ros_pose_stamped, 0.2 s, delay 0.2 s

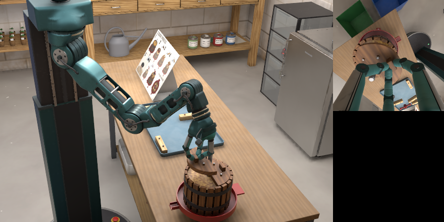R 507 303 274, -4 -6 -100, -94 -33 6, 8, tips 0 -8 148, 18 10 153, -7 4 149. Base. Camera 1453 -347 1143, -75 41 -52, 47 88 2
pose: {position: {x: 0.5071, y: 0.3030, z: 0.2738}, orientation: {x: 0.816, y: -0.577, z: 0.001, w: 0.037}}
gripper: {position: 0.0081}
thumb: {thumb_x: 0.0000, thumb_y: -0.0080, thumb_z: 0.1481}
index: {index_x: 0.0181, index_y: 0.0104, index_z: 0.1526}
middle: {middle_x: -0.0070, middle_y: 0.0041, middle_z: 0.1485}
base: {forward: 0.0000, left: 0.0000, turn_left: 0.000}

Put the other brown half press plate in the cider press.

pose: {position: {x: 0.5076, y: 0.3026, z: 0.2365}, orientation: {x: 0.816, y: -0.577, z: 0.002, w: 0.033}}
gripper: {position: 0.0000}
thumb: {thumb_x: 0.0000, thumb_y: -0.0008, thumb_z: 0.1440}
index: {index_x: -0.0062, index_y: -0.0033, index_z: 0.1380}
middle: {middle_x: 0.0065, middle_y: -0.0037, middle_z: 0.1384}
